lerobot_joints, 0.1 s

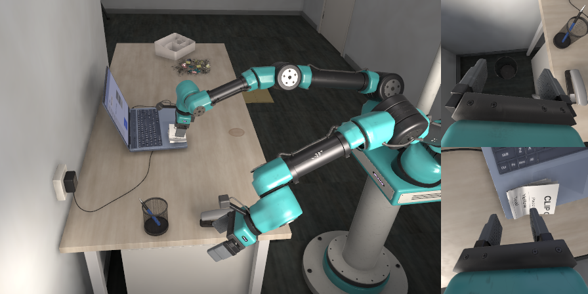R joints -6 77 34 -34 65 19, 896 -223 95, 18 -17 -97, -4 -99 17, 54. L joints 16 50 58 18 23 123, 860 492 211, 76 -14 -63, -27 -95 -12, 94. Camera 1001 1141 965, -17 -80 -57, -98 17 4
{"right_j1.pos": -5.6, "right_j2.pos": 77.0, "right_j3.pos": 33.5, "right_j4.pos": -34.1, "right_j5.pos": 65.0, "right_j6.pos": 18.6, "right_grip.pos": 57, "left_j1.pos": 15.6, "left_j2.pos": 50.0, "left_j3.pos": 58.1, "left_j4.pos": 17.7, "left_j5.pos": 23.3, "left_j6.pos": 122.7, "left_grip.pos": 100}

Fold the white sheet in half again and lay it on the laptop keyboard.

{"right_j1.pos": -3.4, "right_j2.pos": 76.9, "right_j3.pos": 32.6, "right_j4.pos": -29.9, "right_j5.pos": 62.8, "right_j6.pos": 15.2, "right_grip.pos": 57, "left_j1.pos": 15.7, "left_j2.pos": 50.0, "left_j3.pos": 58.1, "left_j4.pos": 17.7, "left_j5.pos": 23.3, "left_j6.pos": 122.7, "left_grip.pos": 100}
